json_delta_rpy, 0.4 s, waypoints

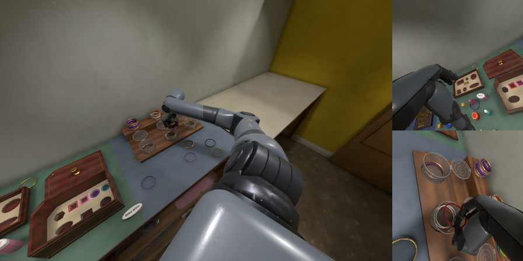R 571 -481 89, -20 -27 -94, 88 37 -29, 0, tips 17 38 107, 24 52 109, 6 45 63, -14 43 56. L 537 274 383, 0 0 -100, -100 0 0, 96, tips 17 13 122, 29 -106 123, 6 -107 125, -18 -107 121. Base. Head -54 43. Camera 99 -67 630, 43 -59 -68, -81 -59 0

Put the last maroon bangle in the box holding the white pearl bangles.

{"right": {"position": {"x": 1.8, "y": 0.6, "z": -21.9}, "rotation": {"roll": 1.1, "pitch": -2.8, "yaw": 0.0}, "thumb": {"thumb_x": 1.1, "thumb_y": 4.9, "thumb_z": -2.1}, "index": {"index_x": 0.1, "index_y": -4.5, "index_z": -2.6}, "middle": {"middle_x": 0.0, "middle_y": 0.0, "middle_z": -0.1}, "ring": {"ring_x": 0.1, "ring_y": 0.0, "ring_z": -0.1}}, "left": {"position": {"x": 0.2, "y": -0.1, "z": -0.1}}, "base": {"forward": 0.1, "left": 0.0, "turn_left": 0.0}}
